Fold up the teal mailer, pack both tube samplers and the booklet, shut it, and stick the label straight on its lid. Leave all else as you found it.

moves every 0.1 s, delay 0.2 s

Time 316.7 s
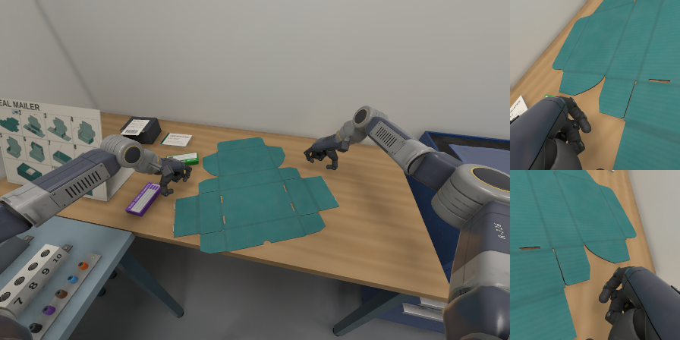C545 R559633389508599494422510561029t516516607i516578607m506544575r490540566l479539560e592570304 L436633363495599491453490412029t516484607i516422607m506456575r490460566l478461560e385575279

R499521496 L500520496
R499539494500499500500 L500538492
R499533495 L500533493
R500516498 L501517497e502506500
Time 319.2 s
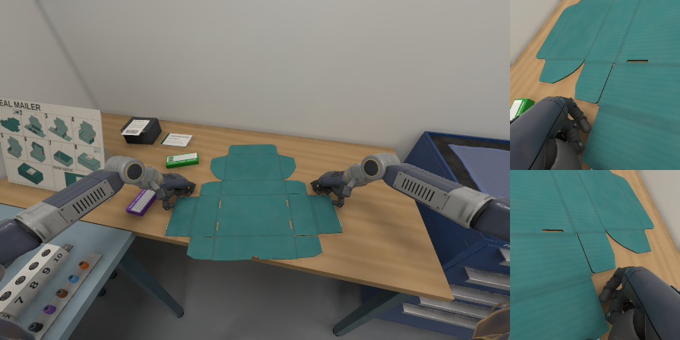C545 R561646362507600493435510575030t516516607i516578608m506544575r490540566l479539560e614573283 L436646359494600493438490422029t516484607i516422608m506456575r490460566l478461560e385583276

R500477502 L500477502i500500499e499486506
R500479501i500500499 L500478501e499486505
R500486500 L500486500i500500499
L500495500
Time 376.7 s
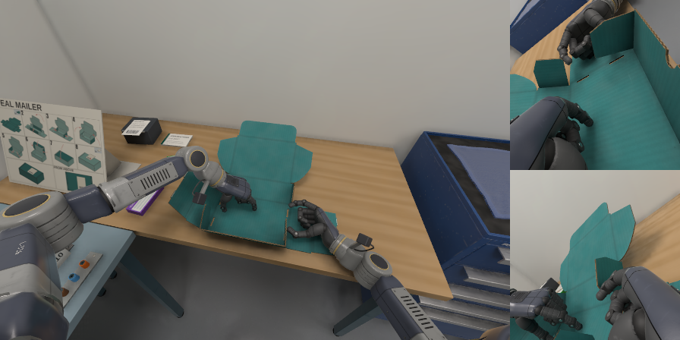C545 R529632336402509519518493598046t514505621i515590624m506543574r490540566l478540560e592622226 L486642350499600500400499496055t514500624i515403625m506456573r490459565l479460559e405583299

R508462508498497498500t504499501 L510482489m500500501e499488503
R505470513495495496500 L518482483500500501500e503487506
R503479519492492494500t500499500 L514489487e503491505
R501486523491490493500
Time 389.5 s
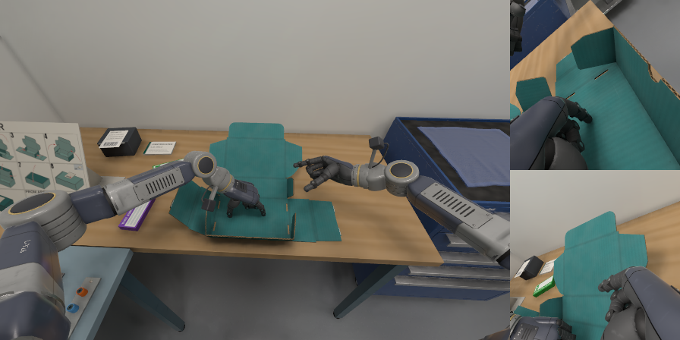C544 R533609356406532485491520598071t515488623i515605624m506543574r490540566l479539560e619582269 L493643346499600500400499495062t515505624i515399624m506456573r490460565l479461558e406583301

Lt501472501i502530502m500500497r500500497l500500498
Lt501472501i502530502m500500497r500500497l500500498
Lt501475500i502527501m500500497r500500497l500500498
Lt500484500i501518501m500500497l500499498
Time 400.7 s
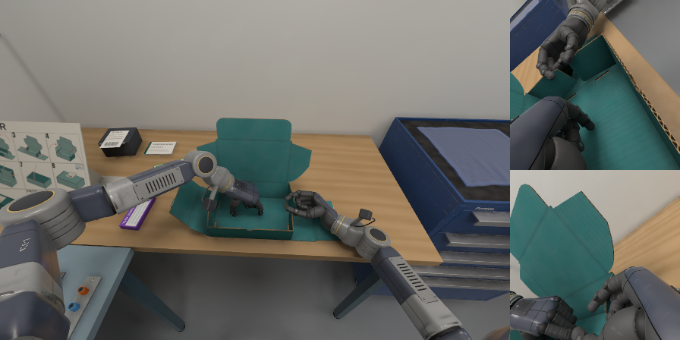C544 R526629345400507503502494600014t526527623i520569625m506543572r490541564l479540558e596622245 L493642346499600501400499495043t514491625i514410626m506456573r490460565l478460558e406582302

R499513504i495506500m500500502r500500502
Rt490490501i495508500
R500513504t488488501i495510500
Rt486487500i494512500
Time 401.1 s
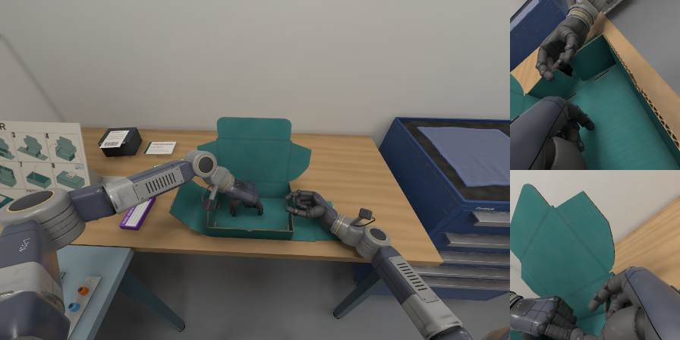C544 R525629345400507503502494600016t526525624i519568625m506543574r490541566l479540559e596622245 L493642346499600501400499495043t514491625i514410626m506456573r490460565l478460558e406582302

Rt484485500i493513500
Rt483485500i493514500
Rt481484499i493514499
Rt479483499i493515499
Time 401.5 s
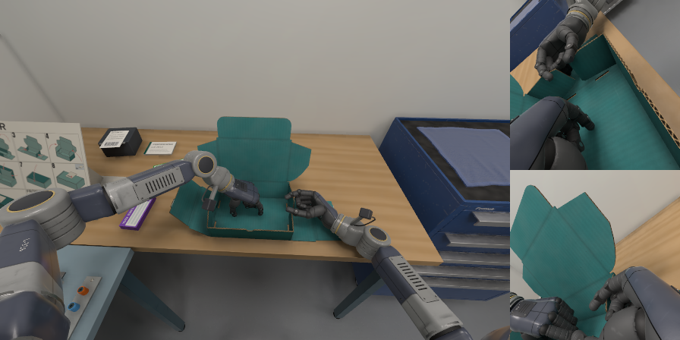C544 R526629346400507503502494600018t524524624i518570625m506543575r490541566l479540559e596622245 L493642346499600501400499495043t514491625i514410626m506456573r490460565l478460558e406582302

Rt478482499i493514499
Rt477481498i492513499
Rt477480498
Rt477480497i491510499
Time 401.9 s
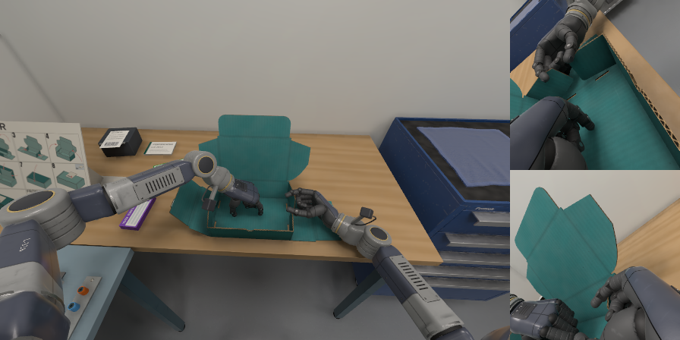C544 R526628346400507503503494600022t520523624i517576625m506543575r490541566l479540559e596622245 L493642346499600501400499495043t514491625i514410626m506456573r490460565l478460558e406582302

Rt483485499i494507499
Rt494504499i499491499m500500498r500500499
R497520500t498518496i501477495m500500497r500500497l500500498
R498519501t500530489i503467488m500500497
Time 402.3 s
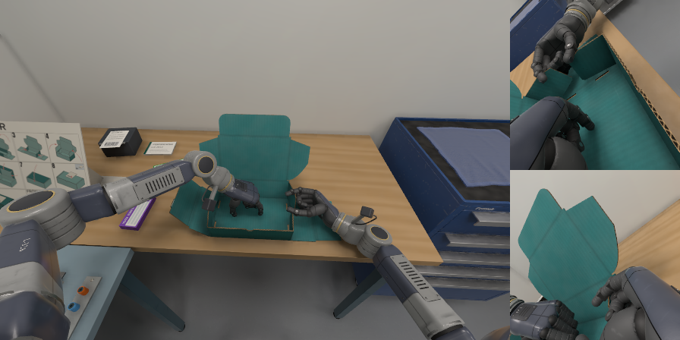C544 R526628346400507503503494600019t519525624i517574625m506543574r490541566l479540559e596622245 L493642346499600501400499495043t514491625i514410626m506456573r490460565l478460558e406582302

R499515502t498525490i502476490m500500497r500500497l501500497
Rt498510497i500493498m500500497r500500497
Rt497501500i498501501m500500497l501501498
Rt497496501i497505502m500500497r499500497l500500498
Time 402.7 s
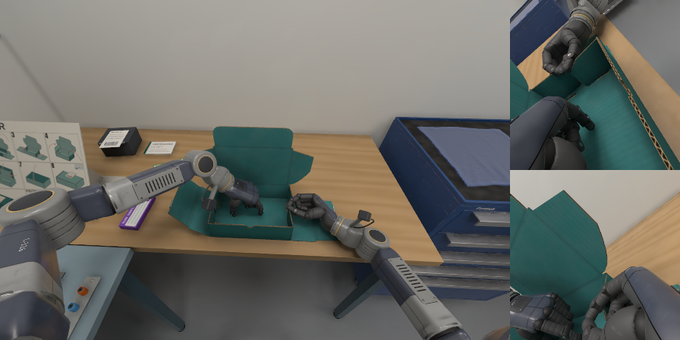C544 R525631345400508503502495600000t519542620i520551620m506543570r491541562l479540556e595623244 L493642346499600501400499495043t514491625i514410626m506456573r490460565l478460558e406582302

Rt497493502i498508503m500500497l500500498
Rt496491503i497510503m500500497r500500497l500500498
Rt496490503i497511503m500500497r500501498l500501498
Rt496489503i497512503m500501499l500501499
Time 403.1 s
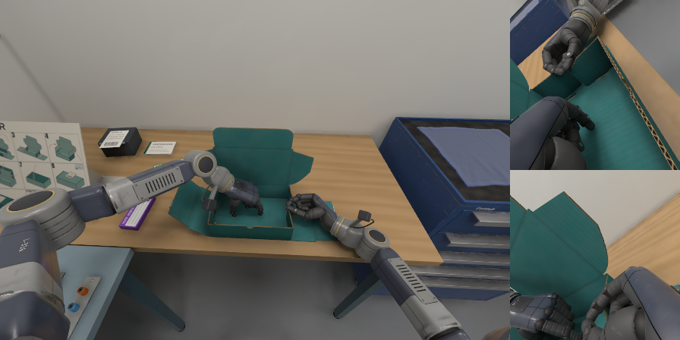C544 R525631345400507503502495600000t519540620i518553621m506543567r490540559l479540554e595623244 L493642346499600501400499495043t514491625i514410626m506456573r490460565l478460558e406582302

Rt496488503i498513503m500501501r500501501l500500501
Ri497513503m500500503r500500502l500499502
Rt495488503i498513503m500500504r500500503l501499503
Rm500499504r500500503
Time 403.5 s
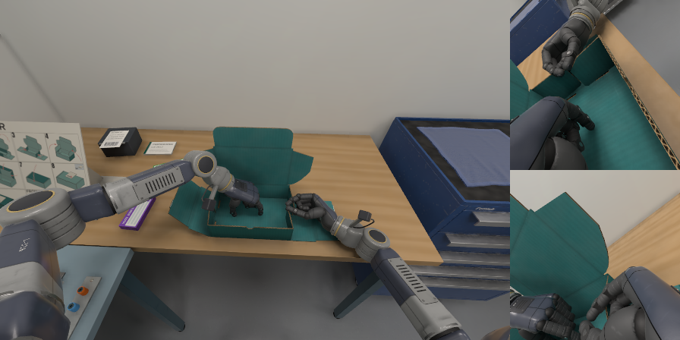C544 R525631345400507503502495600000t521537622i518555622m506544566r490541559l478540554e595623244 L493642346499600501400499495043t514491625i514410626m506456573r490460565l478460558e406582302

Rm500500503r500500503l500500502
Ri497512502m500500502l500500502
Rt493489502m500500502r500499502
R501512503 L495512499t501510499i501496499l500501501
R501514504l500500501 L495504499t501512499i501494499r500500501
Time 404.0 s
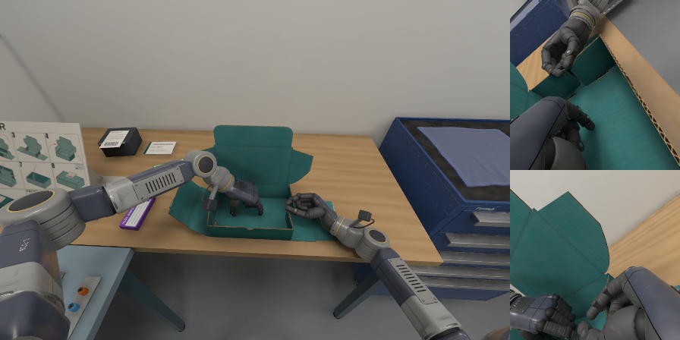C544 R525630345400507503502495600000t522536622i518557623m506544571r490541563l479540557e595623244 L493642346499600501400499495043t514491625i514410626m506456573r490460565l478460558e406582302

Rm500500501r500500501 L498486501t501509499i502494500m500500501
R502514503i497513503 L501464502t500506500e498478505
L499452502500500500500t500503500e495472504
L496451502500500498500e492475500
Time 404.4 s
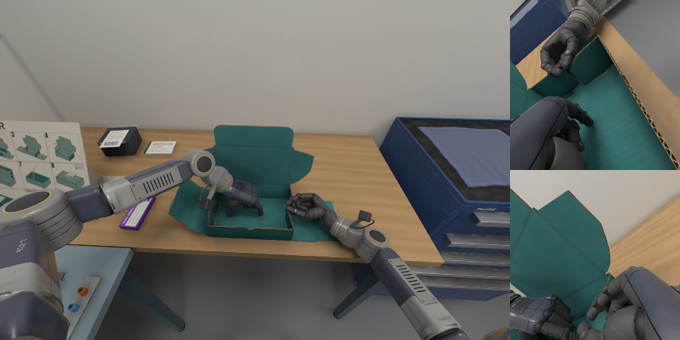C544 R525630344400507503502494600000t522536622i518555622m506543572r490540564l478540558e595623243 L492637345499600500400499495059t515503624i515402625m506456574r490460566l478461559e406578302

L486457503500498495500
L475464502500497492500
L464471501500496488500
Rm500500501 L456475501501495486500e468514464
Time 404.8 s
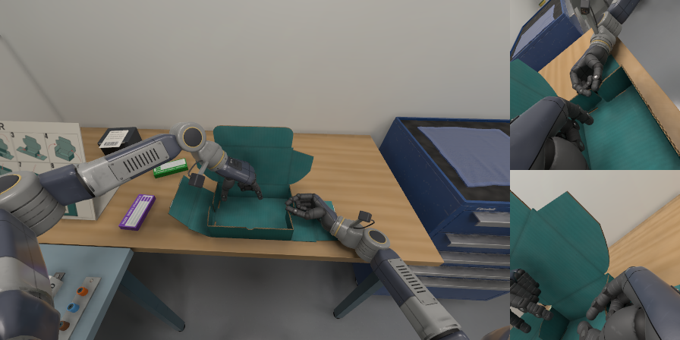C544 R525631344400507503502494600000t522536622i518556623m506543572r490540564l478540558e595623243 L489619346502600501400502494062t515505625i515401625m506456574r490460566l478461559e401571301

L465484502501496489500e476511470
L485494502500498495500
L499500502
hold
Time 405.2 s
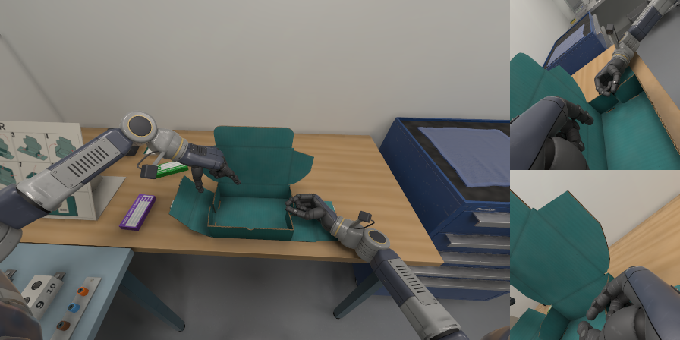C544 R526631344400507503502494600000t522536622i518556623m506543573r490540564l478540558e595623243 L474608346520598503403520488062t515505625i515401625m506456574r490460566l478461559e390575288

hold
hold
hold
L501503503
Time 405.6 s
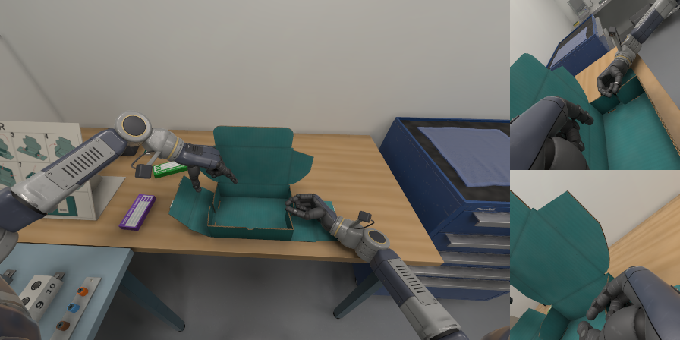C544 R525631344400507503502494600000t522536622i518556623m506543573r490540564l478540558e595623243 L473607346520598503403521488062t515505625i515401625m506456574r490460566l478461559e389576287

hold
hold
hold
hold
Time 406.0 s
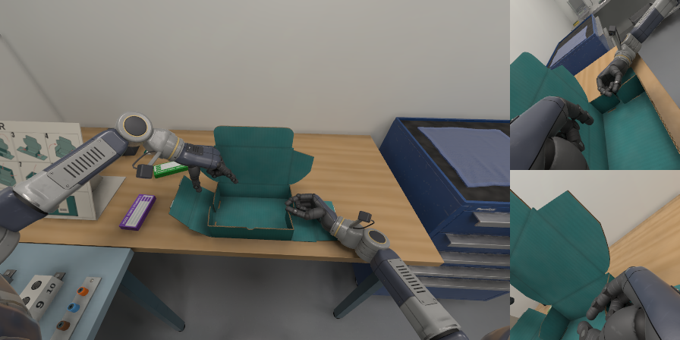C544 R525631344400507503502494600000t522536622i518556623m506543573r490540564l478540558e595623243 L473608346520598503403521488062t515505625i515401625m506456574r490460566l478461559e389576287

Lt500501500i501498500m500500508r500501503l501500501
Lt500504499i503496499m499495527r500503518l501502510
Lt500506499i505495499m498469546r497482546l500494534
Lt500506499i505496499m499446540r496449552l496465547
Lm501451522r496434534l491437532
Lm499471505r500451509l493443509
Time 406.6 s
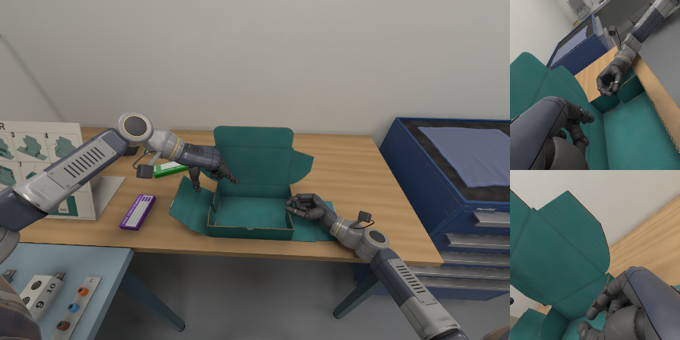C544 R525631344400507503502494600000t522536622i518556623m506543573r490540564l478540558e595623243 L473608346520598503403521488069t515509624i519399626m505450604r490461588l480464573e389576287

Li500498499m499484500r501479499l497468494
Lr501493498l500489495
hold
hold
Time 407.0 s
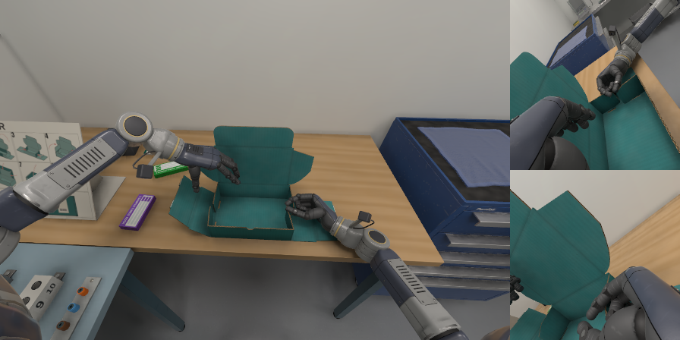C544 R525631344400507503502494600000t522536622i518556623m506543573r490540564l478540558e595623243 L473608346520598503403521488096t515512623i521397625m504397626r487396622l472399604e389576287

Lr500499500
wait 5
L493501501500493498500t500491502i500501500m500504500r500504500l500503502
L486500500501485497500t500483502i500509500m500512500r500512500l501510505
R502513503 L483498499502482497500t500484501r500512500
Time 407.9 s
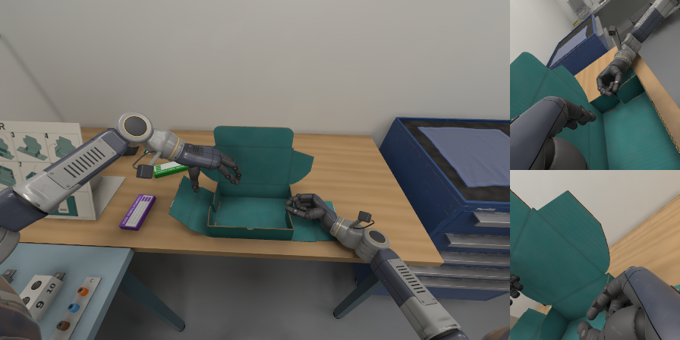C544 R525631344400507503502494600000t522536622i518556623m506543573r490540564l478540558e595623243 L473608346521598503403521487096t515512623i521399626m504394626r487393622l472397603e388576285

L483498499502483497500t500489500i500506499m500511500r500512500l501509504e483500471
L484499499502483497500t500490500i500507499m500512500r500512500l500511502e485498472
L484499499502483497500t500487500i500510500m500512500r500512500l500511501e487497473
L485499499502483497500t500488500i500510500m500512500r500512500l500512500
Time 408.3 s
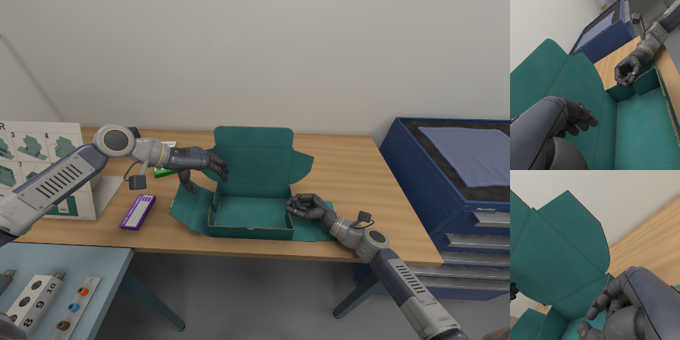C544 R525631344400507503502494600000t522536622i518556623m506543573r490540564l478540558e595623243 L466607346524596512411526463071t515494625i521409626m504408626r487408622l473408608e381577273

L484499500501482497500t500497500i500511500m500511500r500511500l500504500
L484498500501483497500t500498500i500504500m500505500r500505500l500505500
L484499500502483497500t500498500i500505500m500504500r500504500
L483501499502484496500i500503500m500502500l500502500
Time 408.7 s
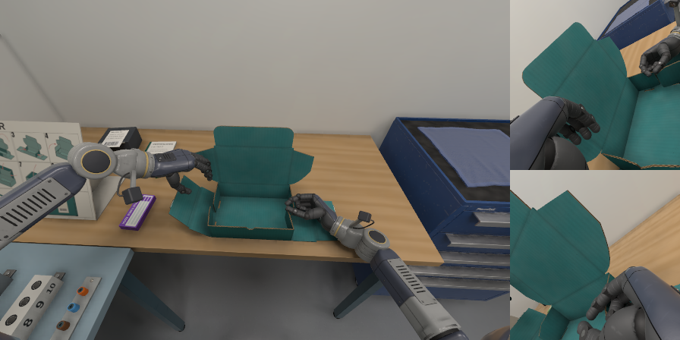C544 R525631344400507503502494600000t522536622i518556623m506543573r490540564l478540558e595623243 L458606345524595521426532441046t515483625i521422626m504423626r487423622l473421609e376575262

L481503499503485496500t500493499i500506499m500504499e495500473
L476509499504488496500t500499500i500502500m500501500e498509469
L471515498506492495500e503524462
L465521497507496494500t500502500
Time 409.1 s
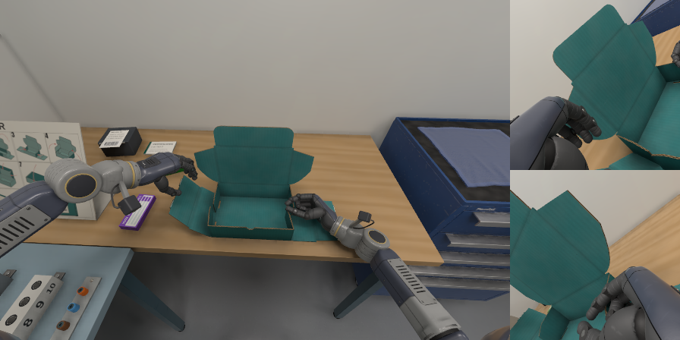C544 R525631344400507503502494600000t522536622i518556623m506543573r490540564l478540558e595623243 L451606345523593529441537428039t515480625i521426626m504426625r487425622l473423609e374575253

L461527497508498494500
L468531498507499495500
L481535498506500496500
L501539499504501498500e525535487
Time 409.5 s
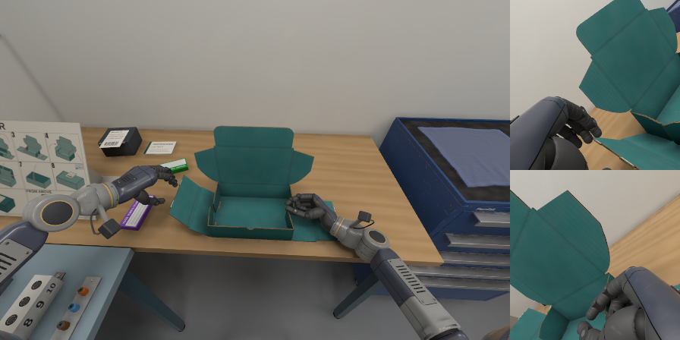C544 R525631344400507503502494600000t522536622i518556623m506543573r490540564l478540558e595623243 L435616343529586542452552429039t515480624i521426626m504426626r487426622l473423609e382597231

L518538501
L522520501
L520499501
L523488500501500500500
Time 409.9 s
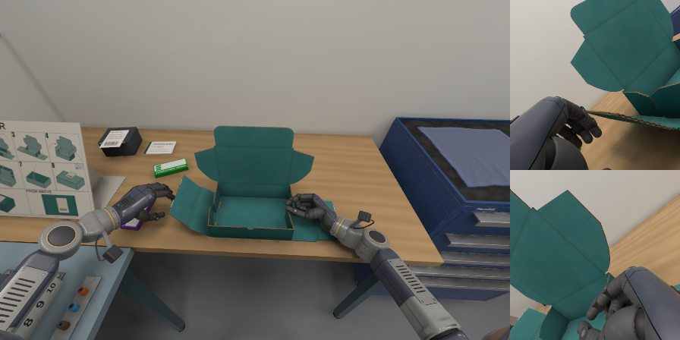C544 R525631344400507503502494600000t522536622i518556623m506543573r490540564l478540558e595623243 L437631343532582546453557432039t515480624i521426626m504426626r487426622l473423609e391608228

L528486500502500499500e492491507
L531485500503500498500e491490509
L531487502503500498500e494494512
L529498508e501505517
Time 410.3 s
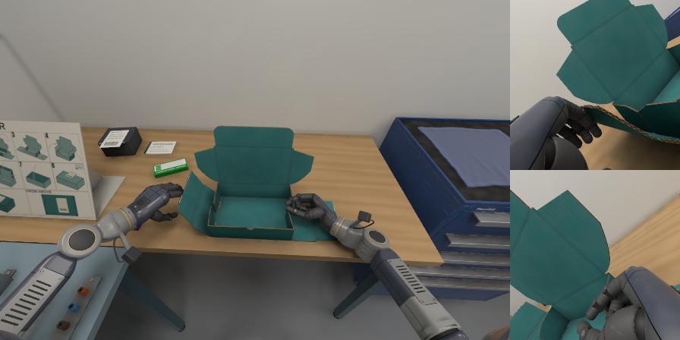C544 R525631344400507503502494600000t522536622i518556623m506543573r490540564l478540558e595623243 L447626342533581548454558433039t515480624i521426626m504426626r487426622l473423609e387604231

L527509514501500499500
L527515517i501499499
L525516517501501499500
L518509510501504499500
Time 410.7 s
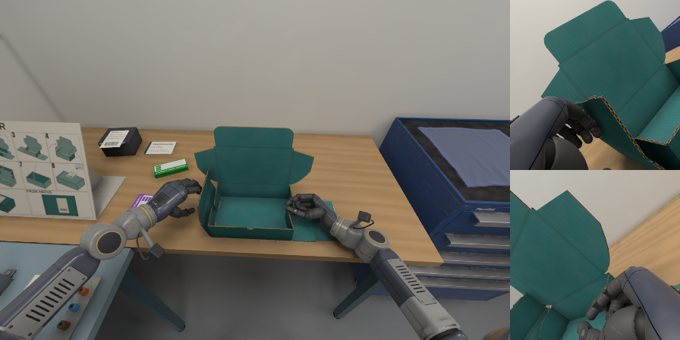C544 R525631344400507503502494600000t523536622i518556623m506543573r490540564l478540558e595623243 L458625345535579551455561435039t515480624i521427626m504426626r487426622l473423609e388607237

L513504503500508499500i501495501e487485517
L510502501500510500500e493492511
L509500500501511500500i502495502e504504506
L510499499500513500500i502495502e507508506
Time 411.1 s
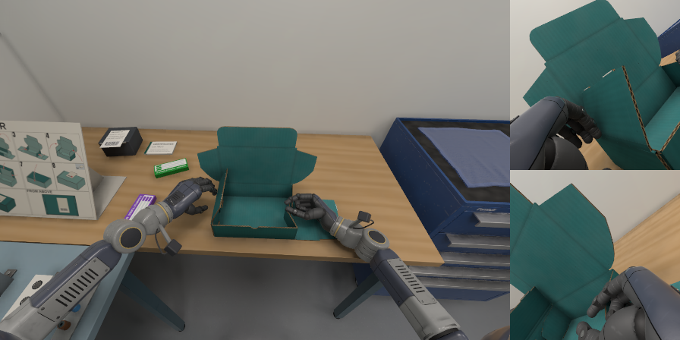C544 R525631344400507503502494600003t523534622i518561624m506543573r490540564l478540558e595623243 L465628349540577549452563439038t515480624i520428624m504426626r487426622l473423609e390608245

L511498499499514501500i502494502
L510498500499514502500
L510498499499515502500i502492501
L507499499498516503500i501493501
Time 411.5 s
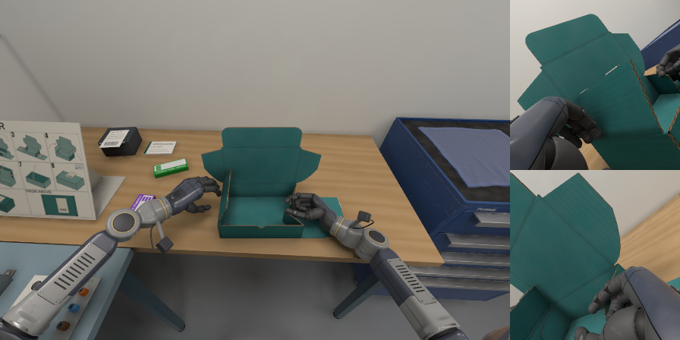C544 R525631344400507503502494600011t522529624i518566625m506543573r490540564l478540558e595623243 L468628348546577543443563447038t515480624i521430625m504426626r487426622l473423609e391610247

Rl501499501 L505499500498517505500
L504499499498518506500i500497500e495483531
Rt500499500i500501500m500500501r500500502l500500501 L503500499497518507500
Rl500500501 L503500500497518507500
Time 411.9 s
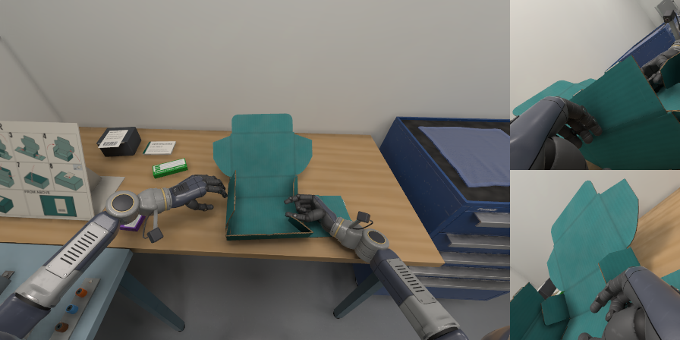C545 R526633344400509503503496600016t515525624i515569625m506543573r490540565l479539558e595623242 L471627347551582527427558463041t515480624i522423626m504426626r487426622l473423609e390606259

Rt500498500 L503500500498514505500i500499500
Rt500499500l500500501 L503501499499507503500i500500499
Li500501500
Li500501500
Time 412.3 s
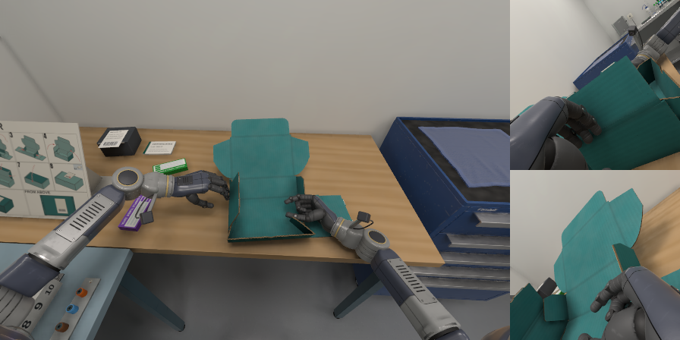C545 R526634344400509503502496600017t515525624i515569625m507543574r490540566l479539559e595623242 L472627347549587512416550479041t515480624i521423626m504426626r487426622l473423609e390601269

R500500499500500500500 L500500499500500500500i500502500
hold
Li500502500
Li500502500
